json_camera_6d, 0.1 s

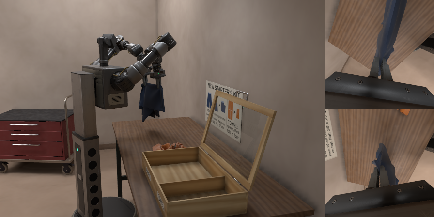R -27 -167 2248, 11 95 29, -80 26 -54, 5. L -139 -200 2398, 11 95 29, -80 26 -54, 7. Base. Camera 717, -1 -98 -22
{"right": {"position": [-0.027, -0.167, 2.248], "rotation": [0.587, 0.174, -0.790, -0.801, 0.262, -0.538], "gripper": 0.005}, "left": {"position": [-0.139, -0.200, 2.398], "rotation": [0.593, 0.173, -0.787, -0.798, 0.264, -0.543], "gripper": 0.007}, "base": [0.000, 0.000, 0.000]}

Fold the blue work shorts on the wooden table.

{"right": {"position": [-0.028, -0.168, 2.249], "rotation": [0.587, 0.172, -0.791, -0.801, 0.262, -0.538], "gripper": 0.007}, "left": {"position": [-0.141, -0.201, 2.399], "rotation": [0.592, 0.172, -0.787, -0.797, 0.267, -0.541], "gripper": 0.004}, "base": [0.000, 0.000, -0.041]}
